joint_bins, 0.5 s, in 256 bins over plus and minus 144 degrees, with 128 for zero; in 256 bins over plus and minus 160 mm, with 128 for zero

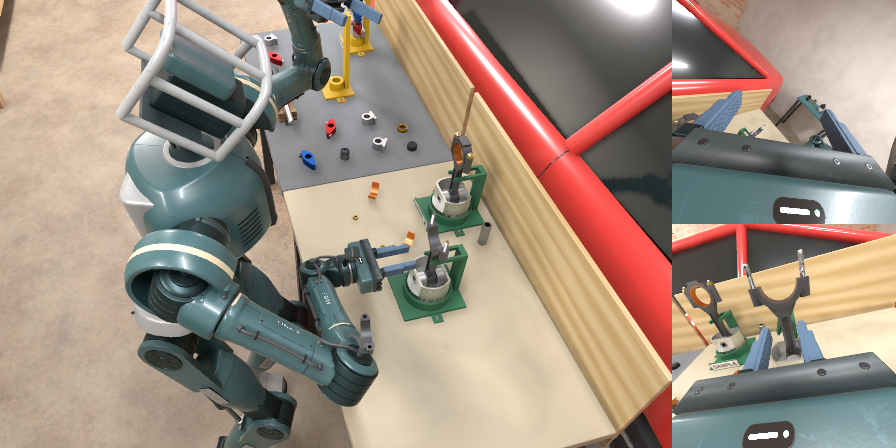R joints 69 16 -118 116 -34 -92 -71, 437 40 165, 94 34 0, 34 -94 0, 36. L joints 52 59 35 130 -77 90 43, 302 293 582, 79 -60 -7, -54 -76 37, 110. Torso joints 395. Base. Camera 344 -733 1170, -5 65 -76, 100 9 0

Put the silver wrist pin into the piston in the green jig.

133 134 128 135 130 129 127 83 121 122 128 132 122 128 122 149 129 128 128 128
